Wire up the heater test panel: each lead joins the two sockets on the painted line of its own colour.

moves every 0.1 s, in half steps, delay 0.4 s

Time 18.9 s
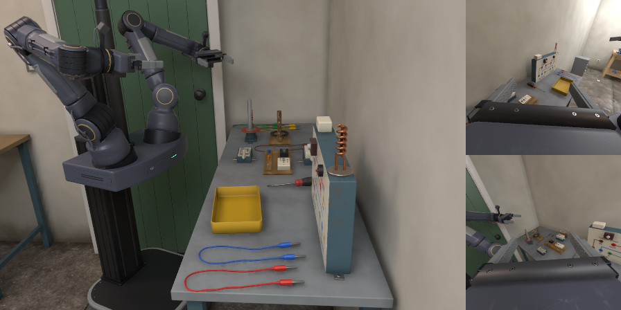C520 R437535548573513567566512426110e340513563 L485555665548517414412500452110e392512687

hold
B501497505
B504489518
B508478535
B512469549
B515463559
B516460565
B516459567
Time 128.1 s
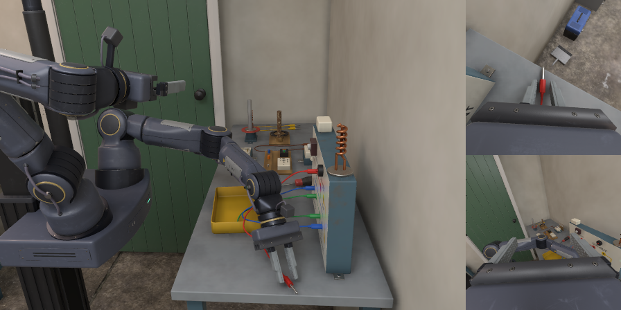C520 R458535458541513590590512457110e362512435 L524653439518582446405500468026e481599542

L497506501
L497512501
L499510504
hold
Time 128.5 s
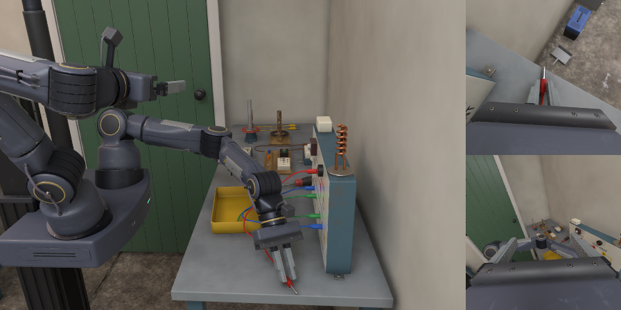C520 R458535458541513590590512457110e362512435 L524653439518582446405500469014e481599542

hold
L499502502500500500493
L499502502500500500493
L499502502500500500493
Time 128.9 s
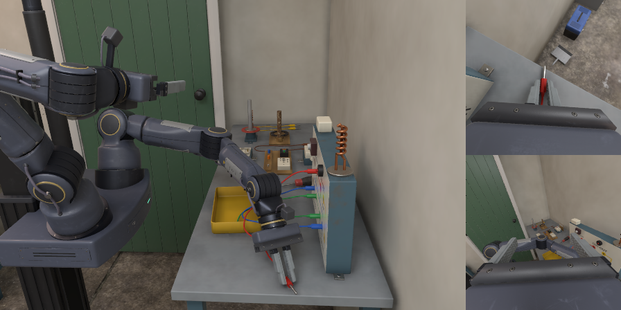C520 R458535458541513590590512457110e363512435 L524654439518582445405500469014e481600542

hold
hold
hold
L497476501
L497444503e505476504
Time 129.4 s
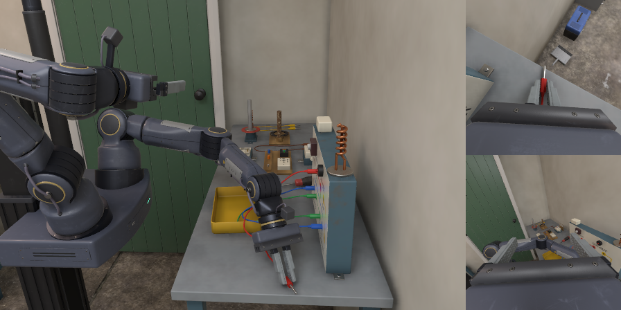C520 R458535458541513590590512457110e363512435 L524654439518582445405500469013e481600542

L498412506e507462504
L501404511500498500500
L503416522500488500500
L507440536500476500500
L509460547500468500500
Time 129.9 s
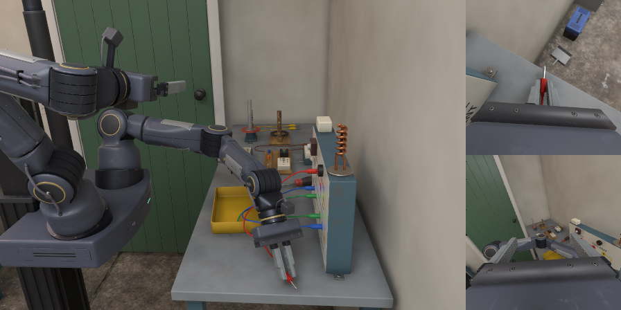C520 R458535458541513590590512457110e362512435 L524647439518582446405500469013e482596543

L510472552500464500500
L510480556500464500500
L512482559500464500500
L511482561500462500500
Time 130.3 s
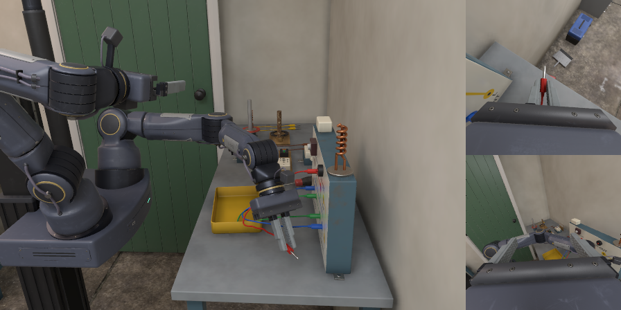C520 R458535458541513590590512457110e363512435 L525631445524582448410500457013e484586550

L511480561500462500500e500480530
L509480560500462500500
L509482560500464500500
L509482560500464500500
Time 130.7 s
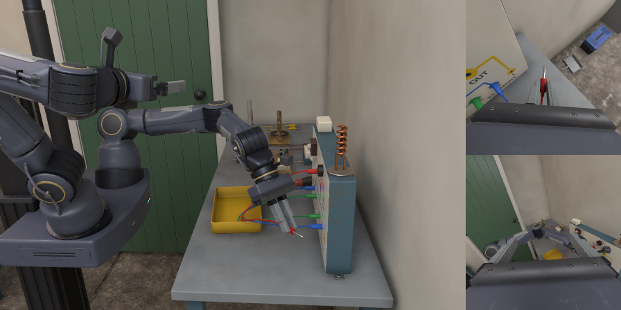C520 R458535458541513590590512457110e363512435 L528627457538582456425500434013e484580559

L509482560500464500500
L509482562500462500500
L507482559502462501500
L508482558502464501500e496484511
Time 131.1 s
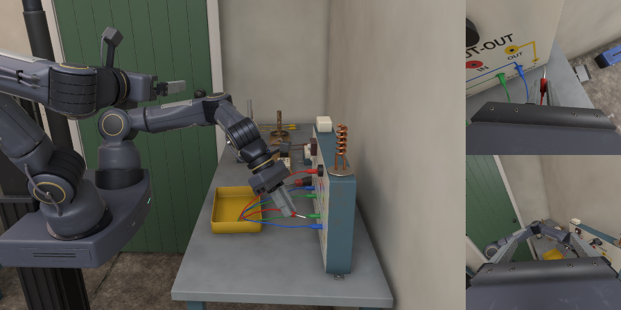C520 R458535458541513590590512457110e362513435 L530623469548582468445500416013e484575565

L509482556500466500500e497490514
L519486542500474500500
L530490525500484500500
L533496509500492500500
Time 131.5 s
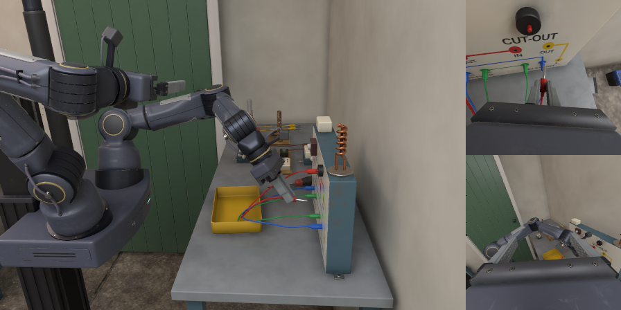C520 R458535458541513590590512457110e362513435 L532619482555582484471500404013e483570569

L532498500
L530498498
L526498498
L515498501
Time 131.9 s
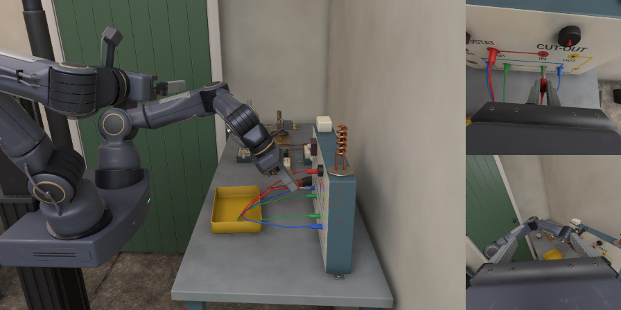C520 R458535458541513590590512457110e363512435 L537617490557582493488500401013e483569569

L504496499
hold
hold
L509496499499500497500
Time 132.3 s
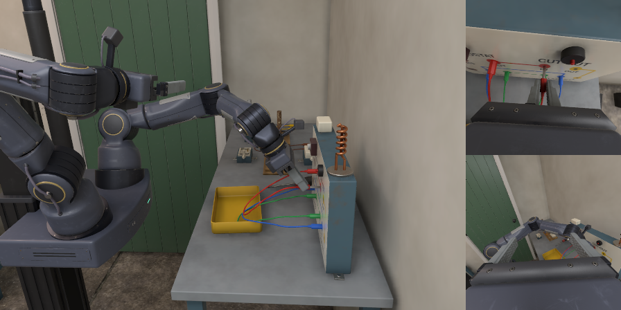C520 R458535458541513590590512457110e362512435 L543617489556582493488500401013e483570567

L520498498499500496500
L526498498499500496500
L530500498499500496500
L530500498500500494500
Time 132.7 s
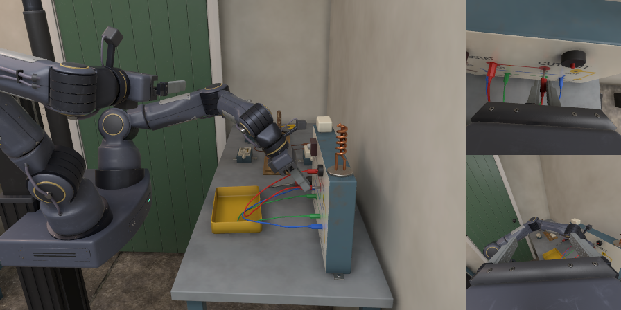C520 R458535458541513590590512457110e362512435 L544617489557582493488500401013e483570566

L535500497
L532498498498502493500
hold
hold
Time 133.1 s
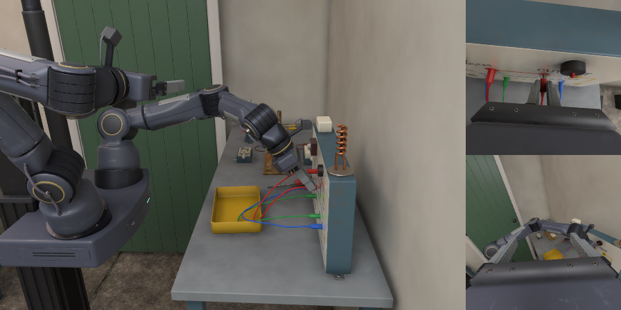C520 R457534459541513590590512457110e363512435 L548617489557582494489501401013e483571564

hold
L504498499499500497500
L496496501497500501500
L493496502
hold
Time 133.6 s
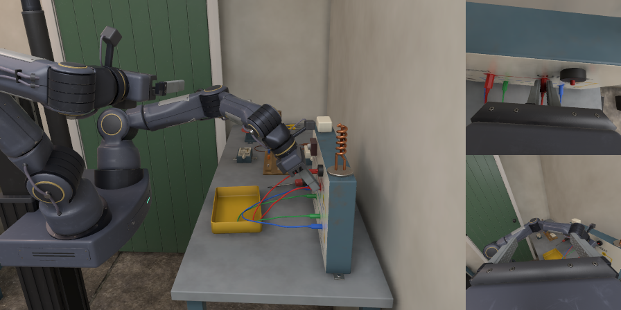C520 R457535458541513590590512457110e363512435 L550617489558581494488501401013e483571563

hold
L496496501500500500515
hold
hold
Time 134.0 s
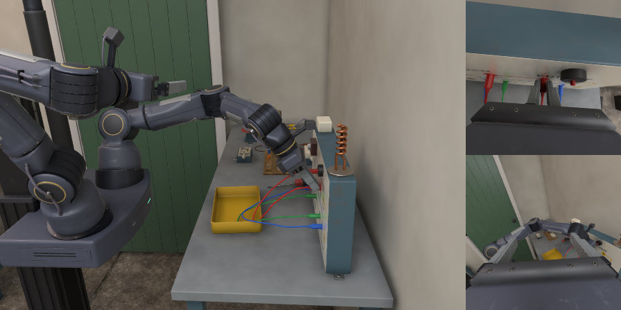C520 R458535458541513590590512457110e363512435 L550617489557582493488500401013e483571564

hold
hold
hold
L497500503
